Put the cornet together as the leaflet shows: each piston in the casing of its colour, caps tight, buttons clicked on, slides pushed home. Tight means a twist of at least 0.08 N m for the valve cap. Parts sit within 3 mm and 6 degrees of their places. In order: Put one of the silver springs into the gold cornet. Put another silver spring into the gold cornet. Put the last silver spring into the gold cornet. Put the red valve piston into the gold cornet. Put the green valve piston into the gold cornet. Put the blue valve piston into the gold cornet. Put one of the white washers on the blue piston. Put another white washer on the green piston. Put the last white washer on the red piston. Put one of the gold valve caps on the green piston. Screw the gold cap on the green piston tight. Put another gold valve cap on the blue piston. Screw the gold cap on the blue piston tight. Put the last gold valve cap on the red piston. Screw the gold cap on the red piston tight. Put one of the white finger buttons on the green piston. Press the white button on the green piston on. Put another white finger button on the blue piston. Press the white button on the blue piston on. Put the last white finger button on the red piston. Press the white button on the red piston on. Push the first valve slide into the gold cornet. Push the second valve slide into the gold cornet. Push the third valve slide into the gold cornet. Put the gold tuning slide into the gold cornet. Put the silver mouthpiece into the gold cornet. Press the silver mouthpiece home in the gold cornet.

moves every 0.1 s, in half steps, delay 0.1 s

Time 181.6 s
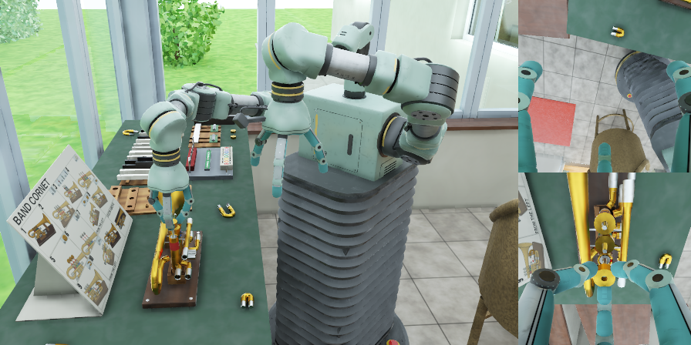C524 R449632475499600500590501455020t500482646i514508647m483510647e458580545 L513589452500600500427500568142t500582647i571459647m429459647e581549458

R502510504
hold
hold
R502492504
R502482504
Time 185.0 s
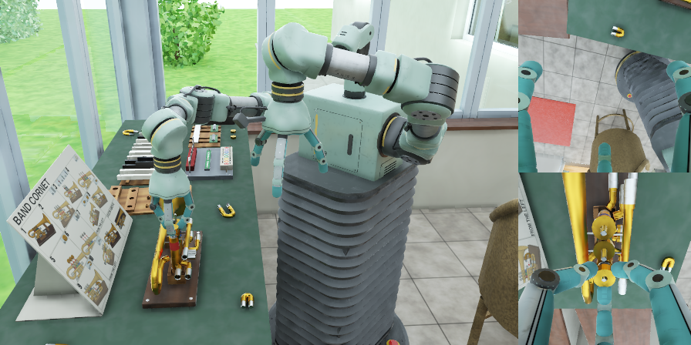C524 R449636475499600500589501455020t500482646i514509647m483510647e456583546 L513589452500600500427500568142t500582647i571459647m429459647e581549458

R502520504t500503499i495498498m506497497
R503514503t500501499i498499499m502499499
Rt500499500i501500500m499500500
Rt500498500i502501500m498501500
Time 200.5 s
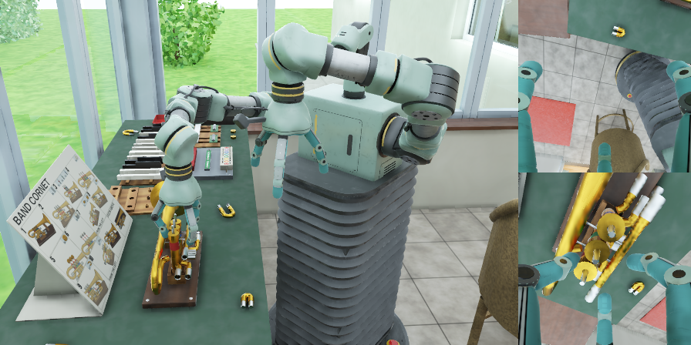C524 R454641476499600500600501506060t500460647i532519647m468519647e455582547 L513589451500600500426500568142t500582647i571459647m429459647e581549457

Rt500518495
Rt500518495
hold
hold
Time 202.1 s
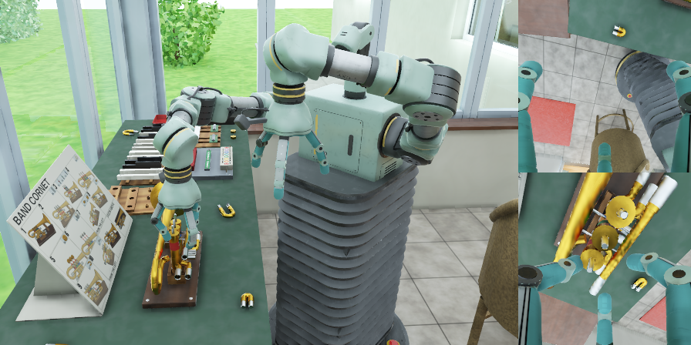C524 R455640472499600499600501508057t500464646i532519647m468519647e457582544 L513589450500600500426500568142t500582647i571459647m429459647e581549457

R488500538
R471500515t500510498
R471498482
R483500461t500502500
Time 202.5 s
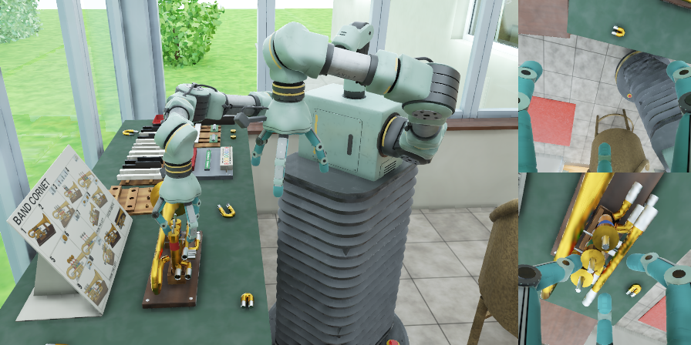C524 R453640479499600500600501507056t500466646i532519647m468519647e453582549 L513589452500600500426500568142t500582647i571459647m429459647e581549457

R506498466t500496501
R522498484
R531496501t500496501
R533496508
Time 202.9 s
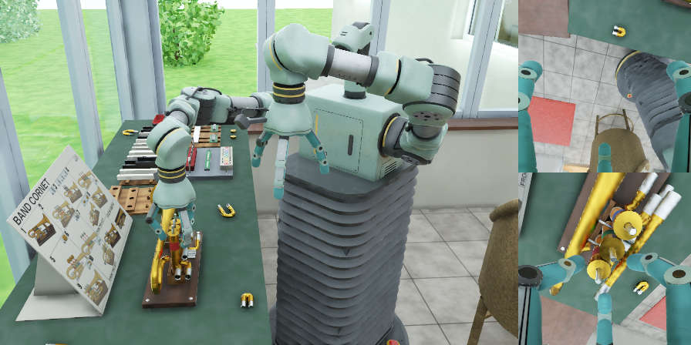C524 R452641473500600500600500507056t500466646i532519647m468519647e457583544 L513589451500600500426500568142t500582647i571459647m429459647e581550457

hold
R515498508
R511498509t500506499
R508498512t500507499e496510502
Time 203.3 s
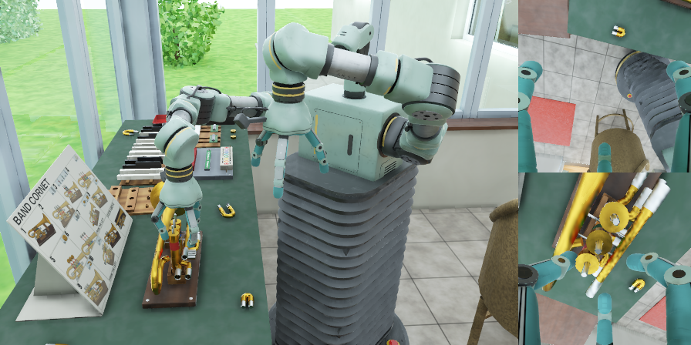C524 R455641473499600500600501507061t500457647i532519647m468519647e457582545 L513589451500600500426500568142t500582647i571459647m429459647e581549457

R508498515t500509499e493514505
R508500515t500510499e495512503
Rt500512498
R508498509t500513498
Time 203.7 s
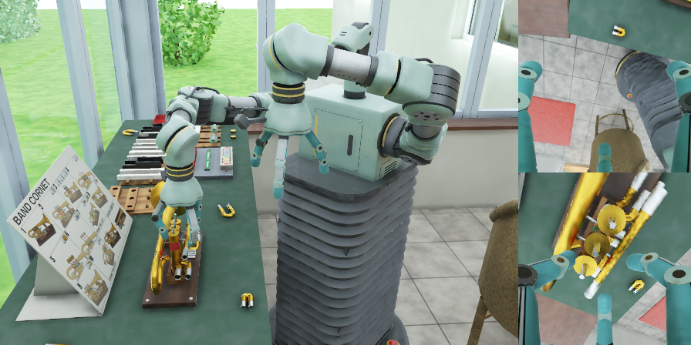C524 R455641475499600499600501507062t500457648i532519647m468519647e455583546 L513589451500600500426500568142t500582647i571459647m429459647e581549457

Rt500514497
Rt500515497
Rt500515497
Rt500516497
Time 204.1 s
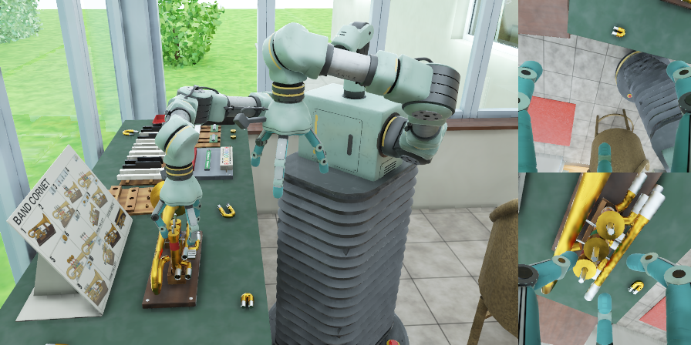C524 R455641475499600499600501507061t500458647i532519647m468519647e455583547 L513589451500600500426500568142t500582647i571459647m429459647e581549457

Rt500516496
R513498503t500517496
hold
R513498506t500517496
R515498508t500518495
R513498509t500518495
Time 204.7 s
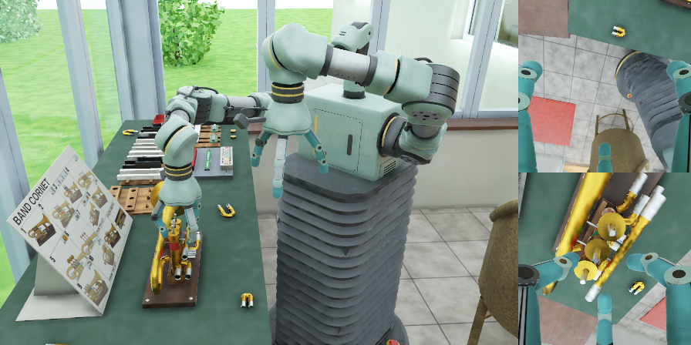C524 R454641476499600500600501506060t500460647i532519647m468519647e455583547 L513589451500600500426500568142t500582647i571459647m429459647e581549457

R515498508t500518495
Rt500518495
Rt500518495
hold
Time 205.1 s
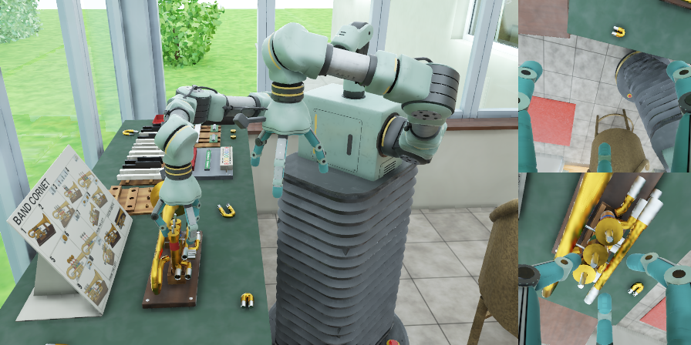C524 R454641477499600500600501506058t500462647i532519647m468519647e454583548 L513589451500600500426500568142t500582647i571459647m429459647e581549457

hold
R516496509
R514496515
R494496513
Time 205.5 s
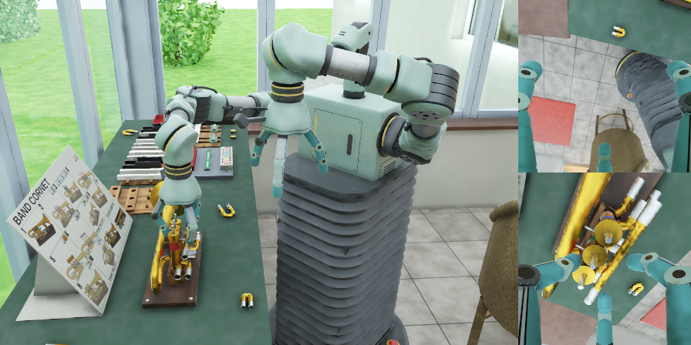C524 R454641477499600500600501506058t500463646i532519647m468519647e454583548 L513589451500600500426500568142t500582647i571459647m429459647e581549457

R474496499
R476496473
R491496452t500508498
R520496456t500502500
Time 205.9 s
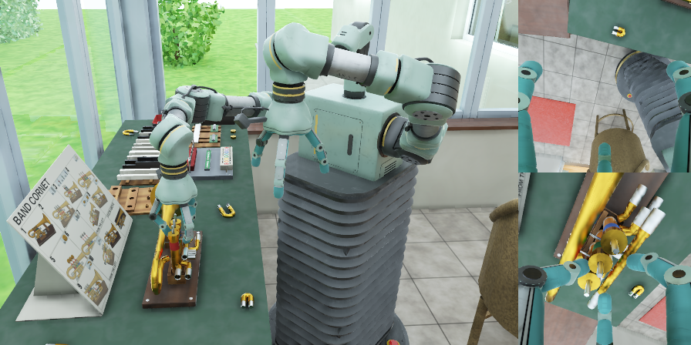C524 R451641477500600500600500506050t500474644i532519647m468519647e454583548 L513589451500600500426500568142t500582647i571459647m429459647e581549457

R541496478t500500501
R539498507t500498501
R527498529t500498500
R514500544t500500499
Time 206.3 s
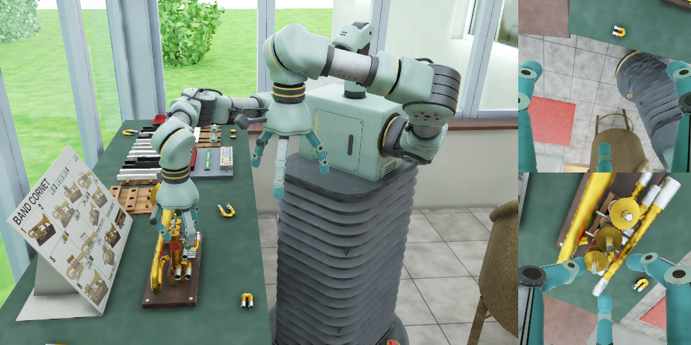C524 R454640472499600500600501507054t500468646i532519647m468519647e458583543 L513589451500600500426500568142t500582647i571459647m429459647e581549457

R506500551
R488500538
R471500515t500510498
R471500482t500508499
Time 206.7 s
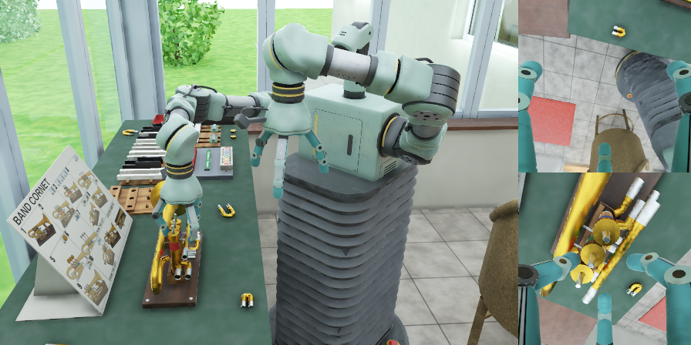C524 R455641478499600500600501507058t500462646i532519647m468519647e453583549 L513589451500600500426500568142t500582647i571459647m429459647e581549457

R485500463t500502500
R508500467t500496501
R522498484t500494501
R531496501
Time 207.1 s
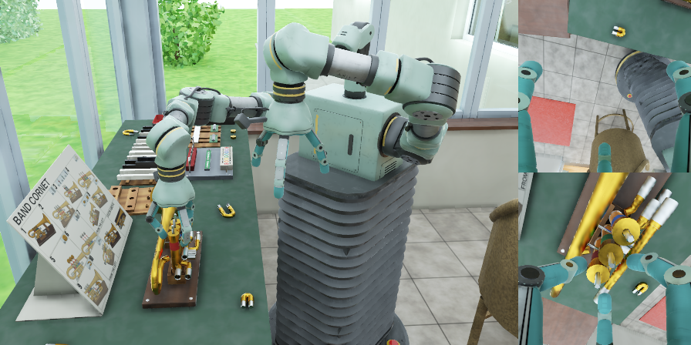C524 R451641474500600500600500507054t500468646i532519647m468519647e457583545 L513589451500600500426500568142t500582647i571459647m429459647e581549457

R532496507
R523496510
hold
R511498509t500506500
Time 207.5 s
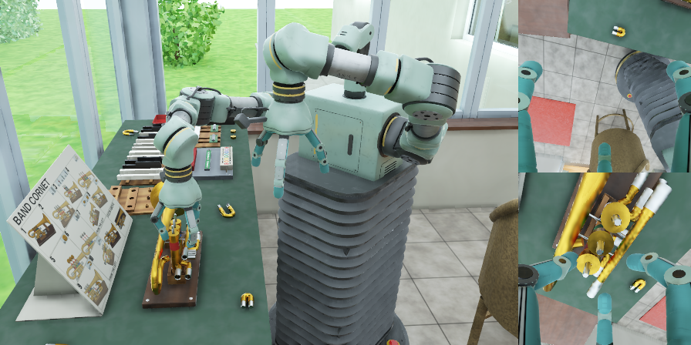C524 R455641473499600500600501507061t500458647i532519647m468519647e457583545 L513589451500600500426500568142t500582647i571459647m429459647e581549457

R508498512t500508499
R507498514t500509499
R505498515t500511498
R507498514t500512498
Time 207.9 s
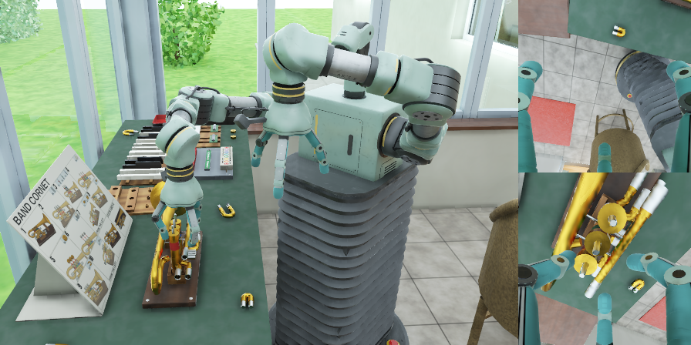C524 R455641474499600499600501507062t500456648i532519647m468519647e456583546 L513589451500600500426500568142t500582647i571459647m429459647e581549457

Rt500513498
Rt500514498
Rt500515497
Rt500515497
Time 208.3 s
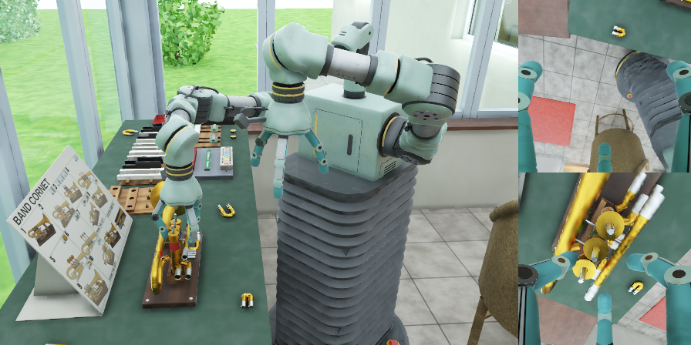C524 R455641475499600499600501507061t500458648i532519647m468519647e455583547 L513589451500600500426500568142t500582647i571459647m429459647e581549457

Rt500516497
Rt500517496
hold
Rt500517496
R514498505t500517496
R515498508t500518495
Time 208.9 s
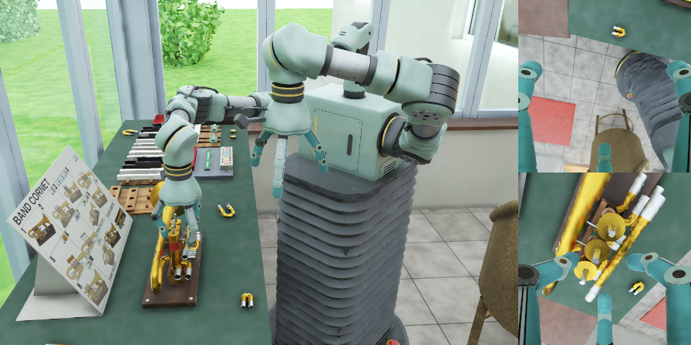C524 R454641476499600499600501506060t500460647i532519647m468519647e455583547 L513589451500600500426500568142t500582647i571459647m429459647e581549457

Rt500518495
R515498508t500519495
hold
Rt500518495
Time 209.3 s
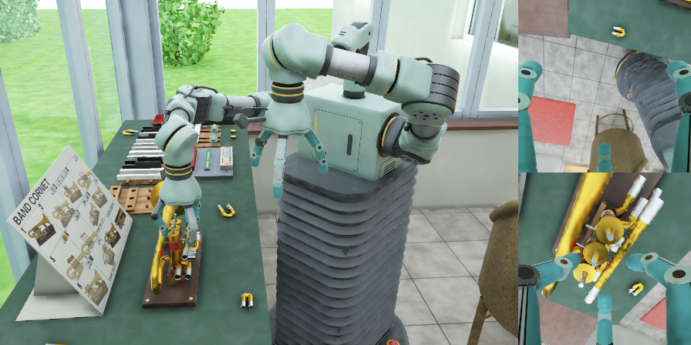C524 R454641476499600500600501506059t500461647i532519647m468519647e454583548 L513589451500600500426500568142t500582647i571459647m429459647e581549457

Rt500518495
hold
hold
R516496509
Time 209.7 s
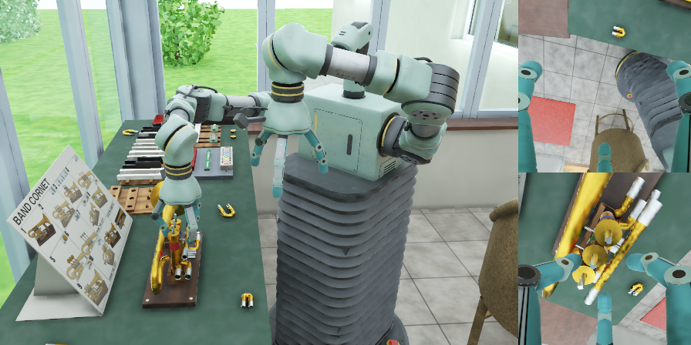C524 R454641477499600500600501506058t500463647i532519647m468519647e454583548 L513589451500600500426500568142t500582647i571459647m429459647e581549457

R514496515
R494496513
R474496499
R476496473
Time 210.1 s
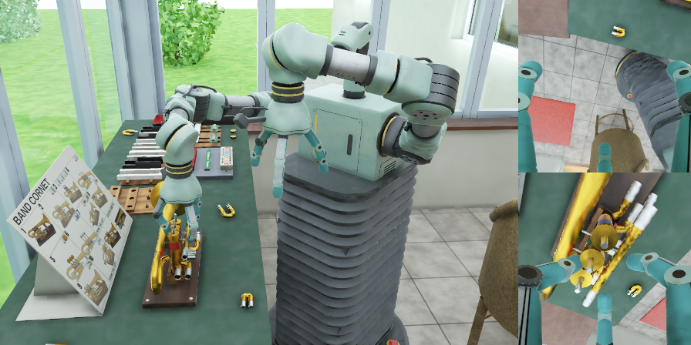C524 R454641478499600500600501506056t500465646i532519647m468519647e453583549 L513589451500600500426500568142t500582647i571459647m429459647e581549457

R493494454t500508497
R521494458t500502499
R541496478t500500499
R540498506t500498500
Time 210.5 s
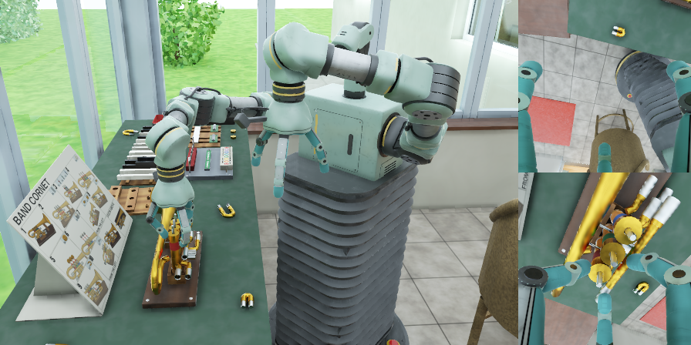C524 R451641473500600500600500506050t500474644i532519647m468519647e457583544 L513589451500600500426500568142t500582647i571459647m429459647e581549457

R526498528t500499500
R515498543t500502500
R506500551t500505499
R488500538t500509499
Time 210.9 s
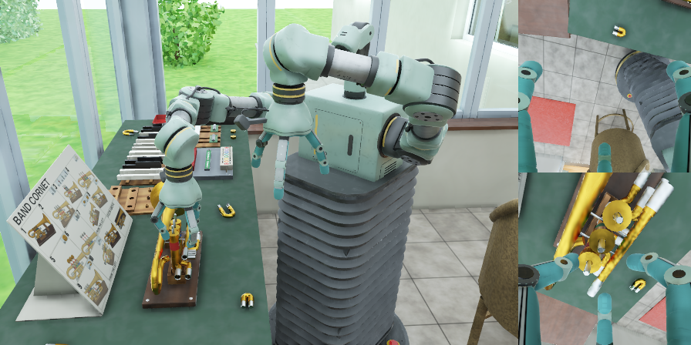C524 R455640474499600499600502507060t500460647i532519647m468519647e456582546 L513589450500600500426500568142t500582647i571459647m429459647e581549457

R471500515t500511498
R471498482
R485498463
R508498467t500496501
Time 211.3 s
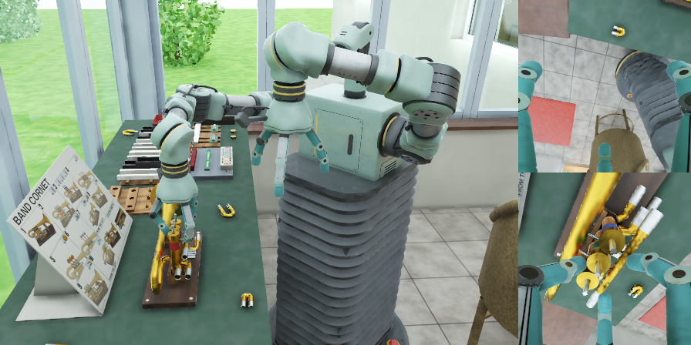C524 R452641478500600500600500507054t500469645i532519647m468519647e454583549 L513589452500600500426500568142t500582647i571459647m429459647e581549457

R522498484t500494502
R530498500
R532496507
R525496508t500499500
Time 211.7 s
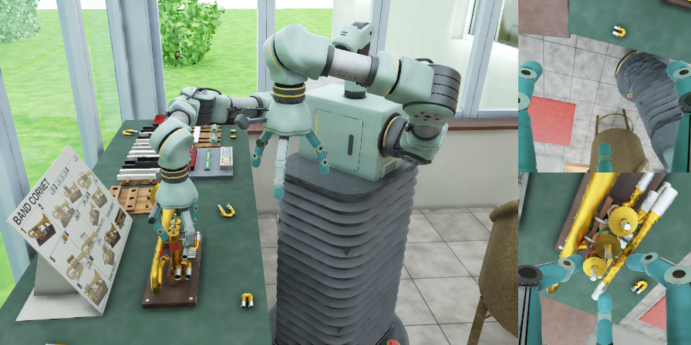C524 R453641473500600500600500507056t500465646i532519647m468519647e457583544 L513589451500600500426500568142t500582647i571459647m429459647e581549457

R516498509
R511498509t500506499
R508498512t500508499
R507498514t500510498
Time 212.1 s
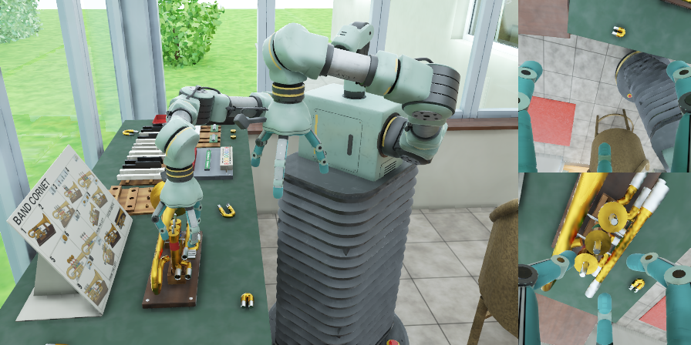C524 R455641474499600500600501507062t500457648i532519647m468519647e456582545 L513589451500600500426500568142t500582647i571459647m429459647e581549457

R508498515t500511498
R508498512t500512498
Rt500513497
Rt500515497
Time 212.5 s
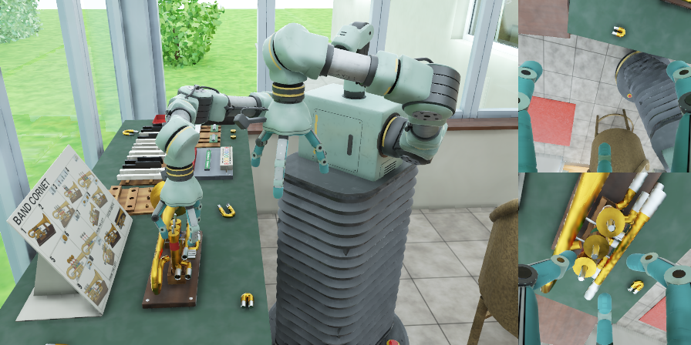C524 R455641475499600500600501507062t500457648i532519647m468519647e455582546 L513589451500600500426500568142t500582647i571459647m429459647e581549457

Rt500516497
Rt500516497
Rt500517496
Rt500517496
Rt500518496
R513498506t500518496
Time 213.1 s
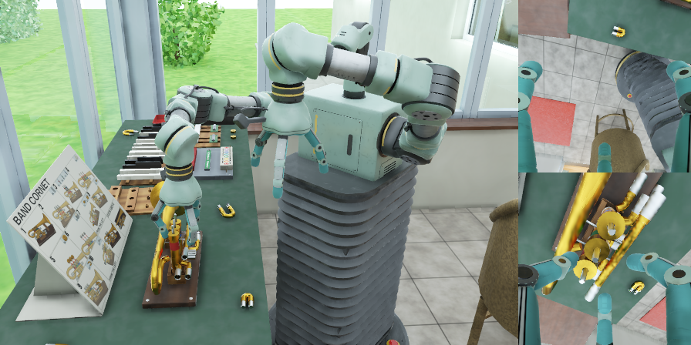C524 R455641475499600500600501507060t500459647i532519647m468519647e455582547 L513589451500600500426500568142t500582647i571459647m429459647e581549457

Rt500518495
R515496508t500518495
R515496508t500519495
hold
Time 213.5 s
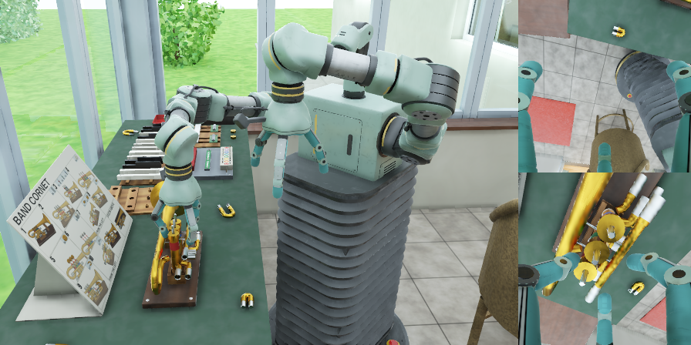C524 R454641476499600500600501506059t500461647i532519647m468519647e455582547 L513589451500600500426500568142t500582647i571459647m429459647e581549457

Rt500519495
hold
hold
hold
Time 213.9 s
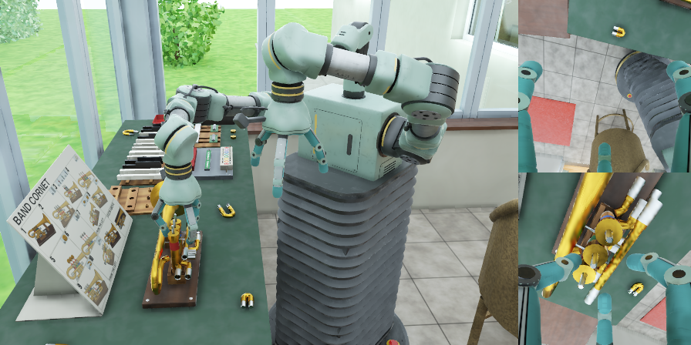C524 R454641477499600500600501506058t500462647i532519647m468519647e454582548 L513589451500600500426500568142t500582647i571459647m429459647e581549457

R516496509
R512496516
R494496513t500518495
R476496500t500516495
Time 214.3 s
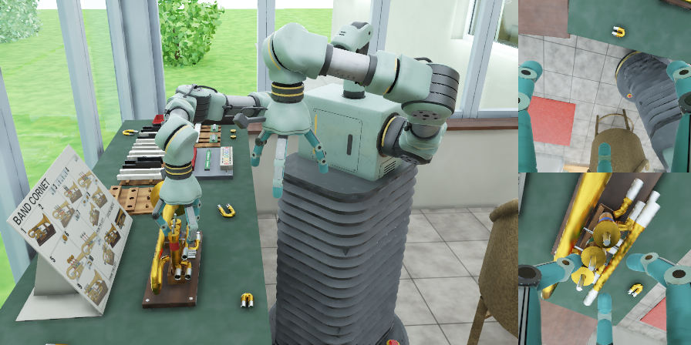C524 R454641478499600500600501506057t500465646i532519647m468519647e454582549 L513589451500600500426500568142t500582647i571459647m429459647e581549457

R477496475
R493496454t500508497
R520494456t500502499
R542496476t500500499
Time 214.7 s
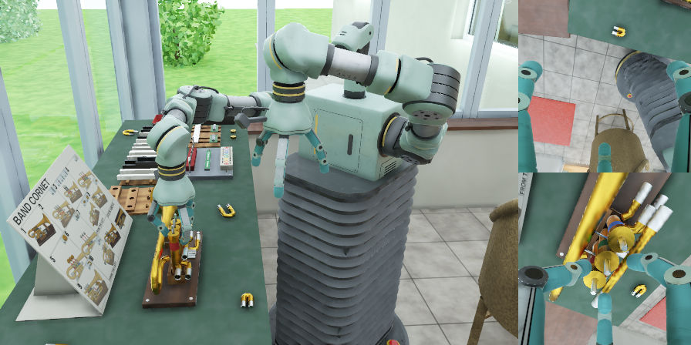C524 R451641475500600500600500506050t500475644i532519647m468519647e456583546 L513589451500600500426500568142t500582647i571459647m429459647e581549457

R540496506t500498500
R527496529t500499500
R514498544t500501500
R506500551
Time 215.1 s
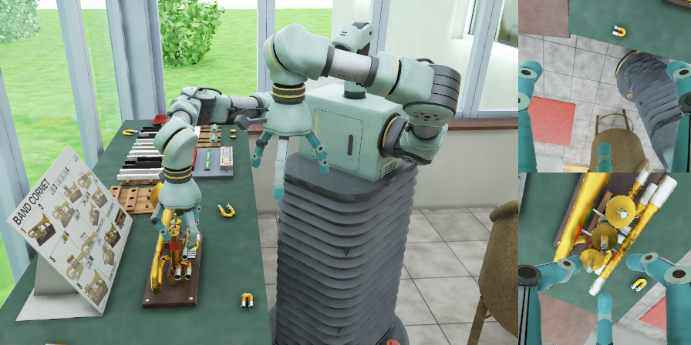C524 R455640472499600499600501508057t500463646i532519647m468519647e457582544 L513589450500600500426500568142t500582647i571459647m429459647e581549457

R488500538
R471498515t500511499
R471498482t500508499
R485498463
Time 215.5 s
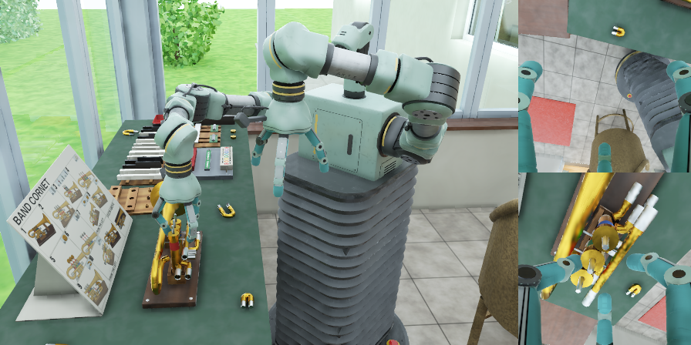C524 R453641479500600500600501507055t500466646i532519647m468519647e453582549 L513589452500600500426500568142t500582647i571459647m429459647e581549457

R506500466t500496501
R523498483t500494501
R531498501t500494501
R532496507
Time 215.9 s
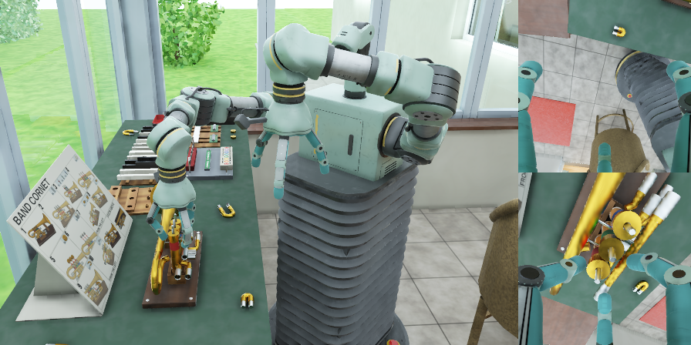C524 R452641473500600500600500507055t500466646i532519647m468519647e457583544 L513589451500600500426500568142t500582647i571459647m429459647e581549457

R523496510
hold
R511498509t500506499
R508498512t500508499
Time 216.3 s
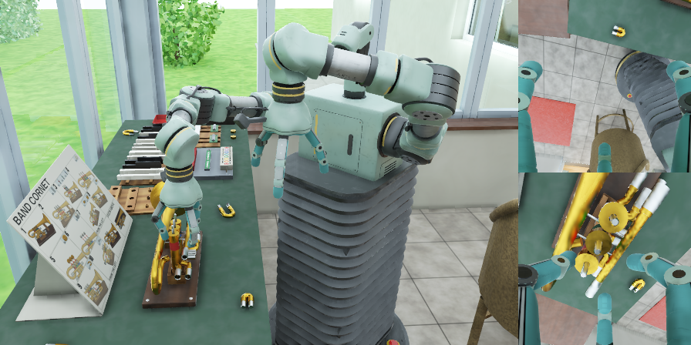C524 R455641474499600500600501507062t500457647i532519647m468519647e457582545 L513589451500600500426500568142t500582647i571459647m429459647e581549457

R507498514t500510499
R508498515t500511498
R508498512t500513498
Rt500514498
